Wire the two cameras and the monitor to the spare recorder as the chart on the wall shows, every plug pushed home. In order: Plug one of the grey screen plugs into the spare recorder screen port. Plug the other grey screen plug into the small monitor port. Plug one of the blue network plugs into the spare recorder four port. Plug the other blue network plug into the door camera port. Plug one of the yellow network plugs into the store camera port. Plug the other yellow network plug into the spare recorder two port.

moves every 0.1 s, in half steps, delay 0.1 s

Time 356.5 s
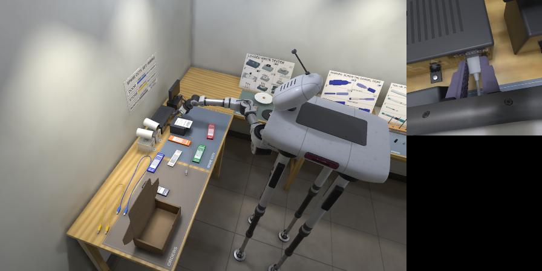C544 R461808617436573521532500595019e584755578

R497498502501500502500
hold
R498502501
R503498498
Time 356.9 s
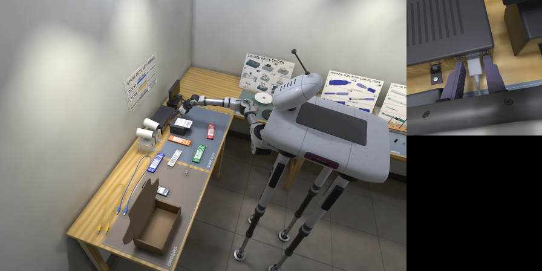C544 R460808617435573522532500595029e583755578

R521484492
R539464484500498500500
R544440468501490502500
R538426446503478501500
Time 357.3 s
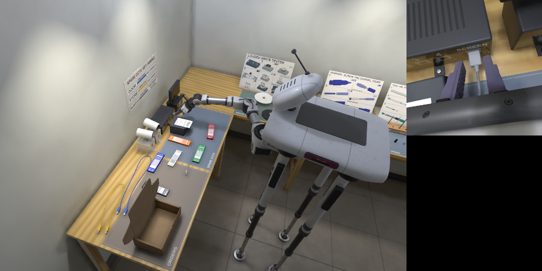C544 R465803614435573521530500595029e589752578

R529428418504464500500
R523440396505454501496
R522458383506446503500
R523476376505442504493
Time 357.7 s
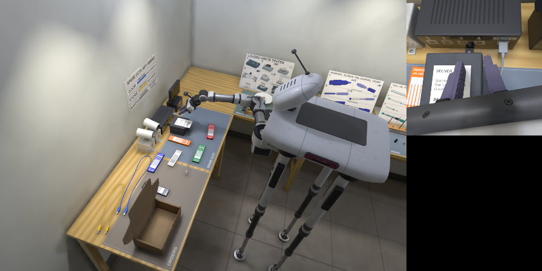C544 R472788596430571506504495600029e600747578

R525486372505440504500
R524492370506438506497
R526496369504436507500
R527498371502438508497
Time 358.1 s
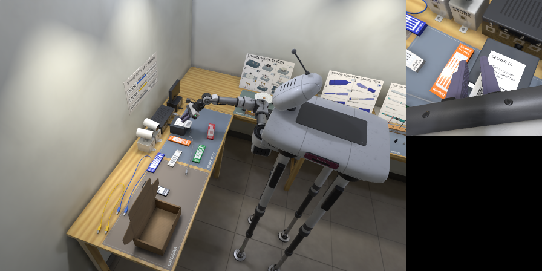C544 R477785569431569479461490592019e607753578

R527500371502438508500
R527504371502438508497
R527506371500438507500
R527510371500438507497
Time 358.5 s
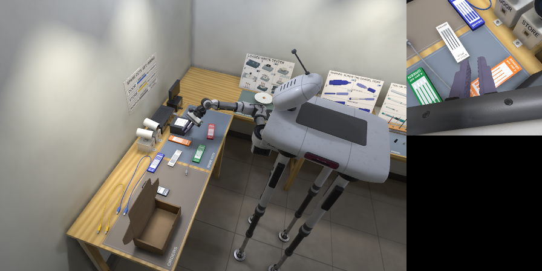C544 R483786542443566452426484566013e605762577

R526516374498438508500
R526526378498440508500
R526544390498446508500
R523560404497452506500
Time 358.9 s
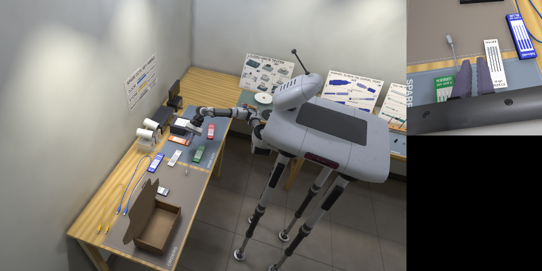C544 R488790515465563431406479528010e596771577

R517568425498464504500
R510566446499476503500
R505554465499488503500
R501538478
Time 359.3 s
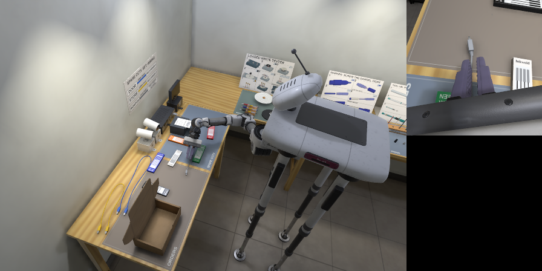C544 R491804501481561423403476505010e588781574

R501520490
hold
hold
hold
R498506469
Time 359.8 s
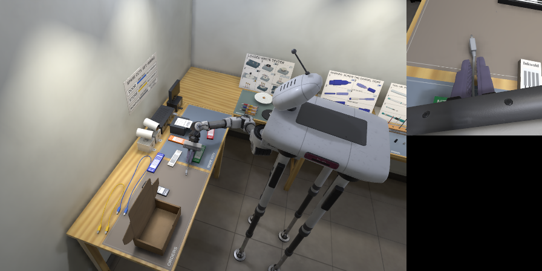C544 R492808499481561423403476505010e587784573

R496512438500498500500
R496514433
R495514447
R496518470
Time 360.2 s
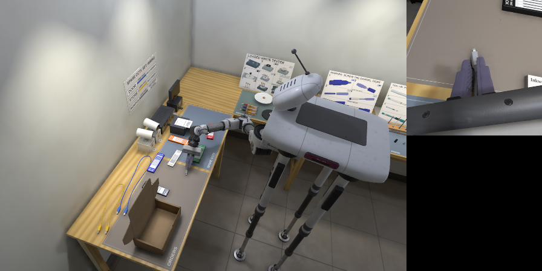C544 R491810489482561423403476504010e583785572

R498520489
R494514501500500496500
R488506503499500487500
R479506500499500463500
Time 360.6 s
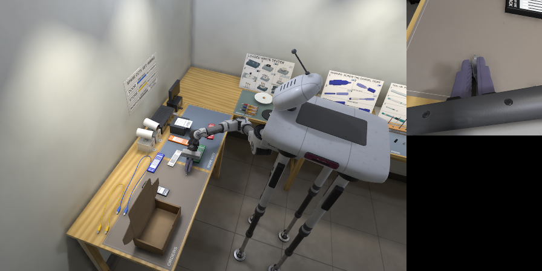C544 R490812485482561423403477504010e580786571

R475508501500500444500
R473514502501500458500
R475518501501500486511
hold
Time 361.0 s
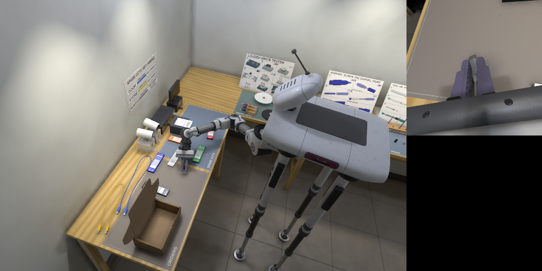C544 R485814485500563422400505504010e566780570

R496506500
hold
R501504502
R512506500
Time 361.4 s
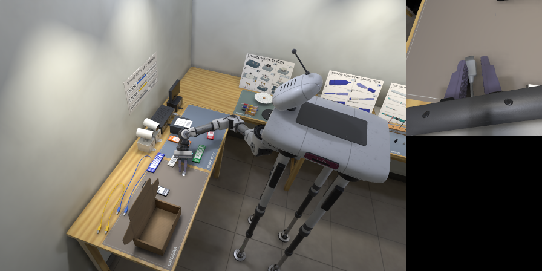C544 R483815485500562422400505504021e565781569

R521508500501500502500
R521512500501500506500
R516516500502500511479
hold
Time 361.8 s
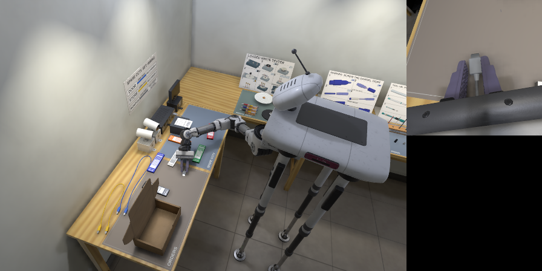C544 R486815485500563422400505504021e568782570

hold
R500500500
hold
hold
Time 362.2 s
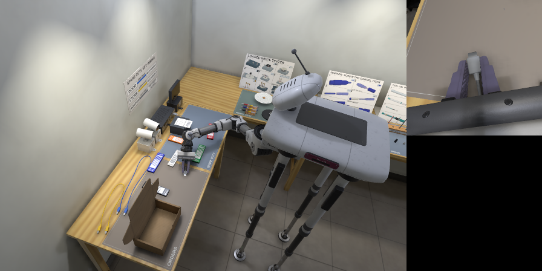C544 R487817485497563422400500504019e570783570

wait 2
R504470507500506500500
R511438519503514501500
R524416546504530500500
R538412568504548500500
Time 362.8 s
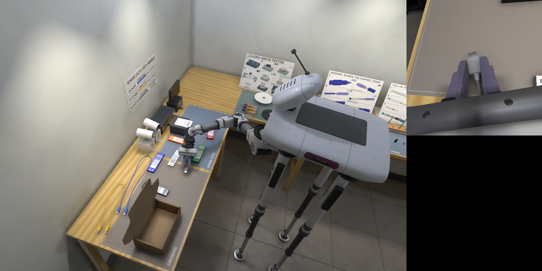C544 R489808488491564424401500512019e573779572

R545410585503558498500
R548414590503560498500
R547428600503558498500
R544442611503558498500
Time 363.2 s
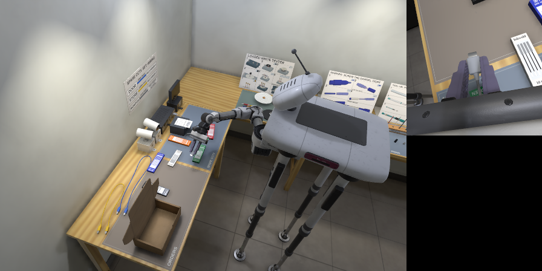C544 R499790507461567437415500552019e600766577

R540458620501558497500
R537472627501556497500
R534484630502552499500
R532494634502550499500
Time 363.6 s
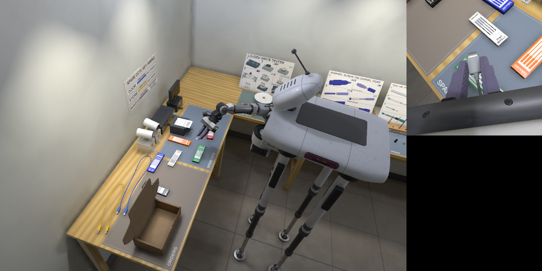C544 R508781533440568459444500583019e628758572

R529502633502550499500
R527508634502548499500
R523510635502546499500
R517514636500544500500
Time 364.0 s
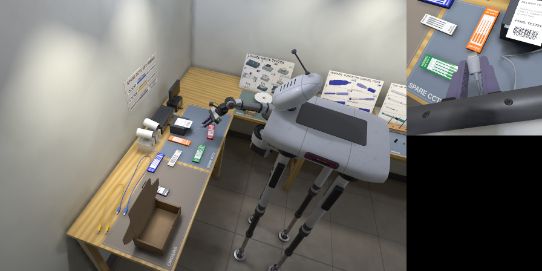C544 R514782562429569483477500597019e643755564

R510518636500540500500
R505522636502536499500
R495526635502532499500
R487528633503530501500
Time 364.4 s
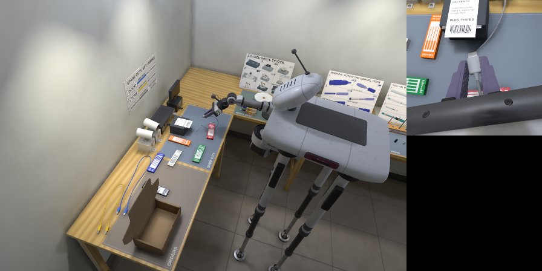C544 R516786591428569503505501600019e645754563

R478532629503526501500
R470534624500520500500
R462536613500516500500
R454536601503516501500
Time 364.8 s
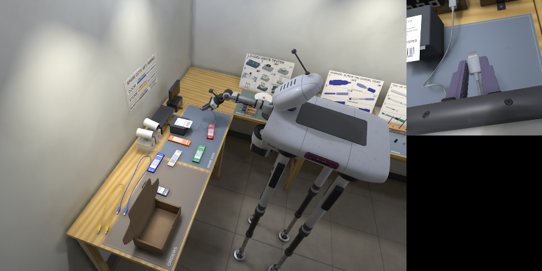C544 R511793618429569515522501597019e635756569

R446534587504514500500
R440532572502510499500
R434530554502506499500
R433526539503504501500
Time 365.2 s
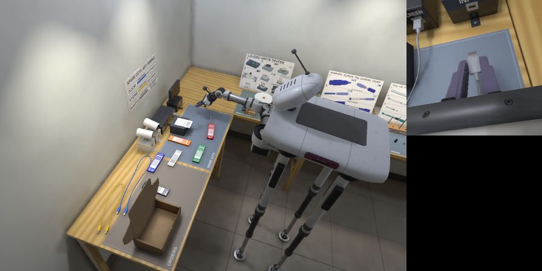C544 R500800636431569522531500595019e619759575

R431524529
R431522521502502499500
R432522519
R435520515
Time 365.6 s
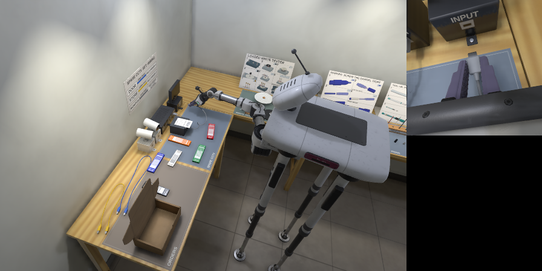C544 R487805643432569524533499594019e603761578

R447516512503500501500
R460510507
R479506503
hold
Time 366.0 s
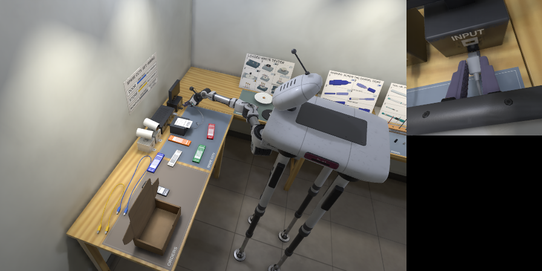C544 R477808646432569525533498594019e590763578

hold
hold
hold
R490500503498500501500
R483500507497498502500
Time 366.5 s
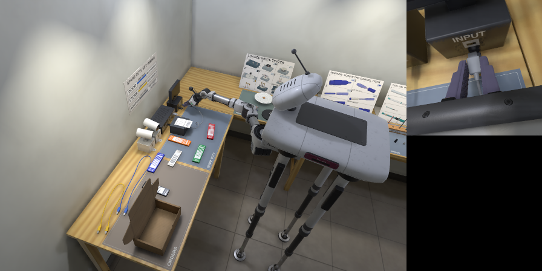C544 R476808646432568525533498594019e589763578

R482500506
R489500504
R490498503
R490500503
